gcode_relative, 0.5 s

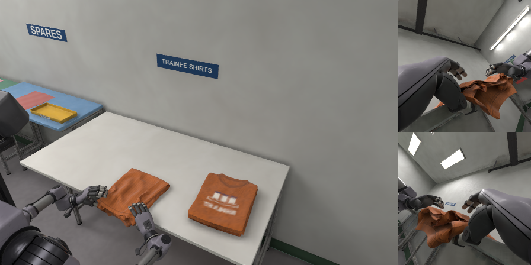R 551 -95 812, 48 82 -32, 16 28 95, 70, tips 15 5 124, 24 89 125, 5 89 125, -14 88 122, -37 88 109. L 562 101 814, 39 -87 -32, -13 29 -95, 70, tips 15 -4 125, 24 -89 125, 5 -89 125, -14 -88 122, -36 -87 110. Base. Camera -204 -763 1900, 78 34 -53, 41 -91 2

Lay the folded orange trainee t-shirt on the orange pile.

T1 G91 G1 X0.3 Y12.4 Z2.2 A0.0 B0.0 C0.0 S67.5
T1 M100 (thumb) 0.1 2.1 0.7
T1 M100 (index) 0.0 -1.1 1.0
T1 M100 (ring) 0.2 0.2 0.0
T1 M100 (little) -0.4 2.4 0.1
T2 G91 G1 X-1.6 Y-6.6 Z2.3 A0.0 B0.0 C0.0 S65.7
T2 M100 (thumb) -0.4 -5.9 0.0
T2 M100 (index) -0.1 2.9 0.9
T2 M100 (middle) 0.0 1.6 0.0
T2 M100 (ring) 0.1 4.4 0.0
T2 M100 (little) 0.7 1.5 1.1
